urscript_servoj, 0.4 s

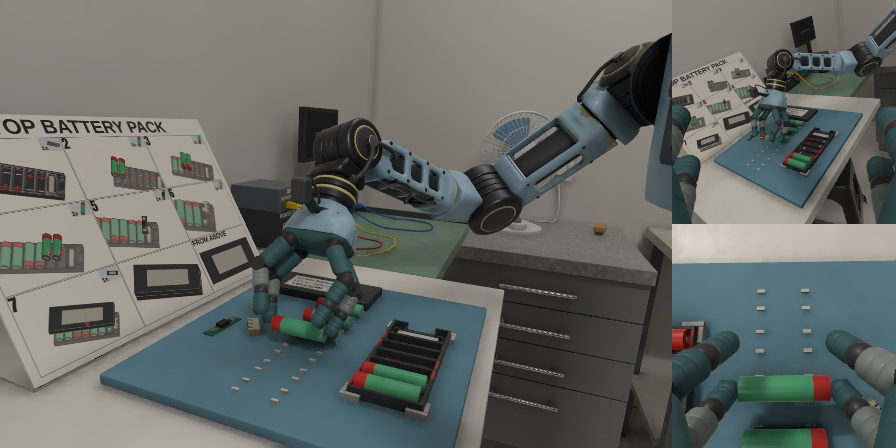R joints 41 16 -41 90 -123 77 -118, 538 14 65, 20 58 -79, 94 -33 0, 53, tips 19 -35 131, 19 34 131, -19 39 131, -19 -39 131. L joints 46 127 -74 119 16 77 135, 312 329 289, 35 -94 -7, -91 -32 -26, 112, tips 19 66 131, 19 -66 131, -19 -66 131, -19 66 131. Torso joints 704. Base. Camera 474 488 276, 5 -97 -22, -100 -6 4
servoj([0.7124, 0.2874, -0.7109, 1.5656, -2.1524, 1.3424, -2.0548]) # right
rq_move(135) # right
set_thumb([0.019, -0.035, 0.131]) # right
set_index([0.019, 0.034, 0.131]) # right
set_middle([-0.019, 0.039, 0.131]) # right
set_ring([-0.019, -0.039, 0.131]) # right
servoj([0.8032, 2.2223, -1.2853, 2.0835, 0.2864, 1.3457, 2.3613]) # left
rq_move(0) # left
set_thumb([0.019, 0.066, 0.131]) # left
set_index([0.019, -0.066, 0.131]) # left
set_middle([-0.019, -0.066, 0.131]) # left
set_ring([-0.019, 0.066, 0.131]) # left
set_torso([0.704])
set_base([0.000, 0.000, 0.0000])

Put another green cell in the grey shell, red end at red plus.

servoj([0.7268, 0.2831, -0.7047, 1.5726, -2.1484, 1.3630, -2.0431]) # right
rq_move(125) # right
set_thumb([0.019, -0.036, 0.131]) # right
set_index([0.019, 0.037, 0.131]) # right
set_middle([-0.019, 0.033, 0.131]) # right
set_ring([-0.019, -0.033, 0.130]) # right
